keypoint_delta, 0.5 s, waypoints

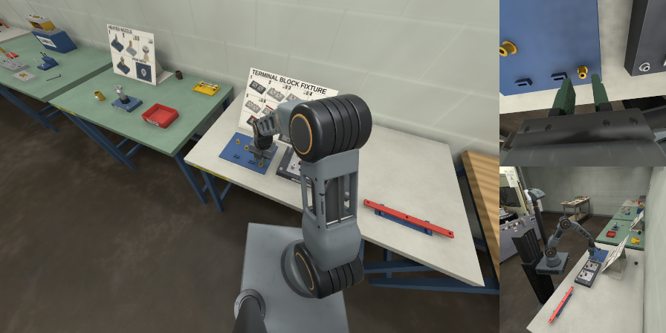R 52 607 450, 0 100 0, 90 0 -43, 30. Base. Camera 671, 0 83 56, 100 0 0

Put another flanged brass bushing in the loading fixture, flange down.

R500538502500500500500500500 B500500500
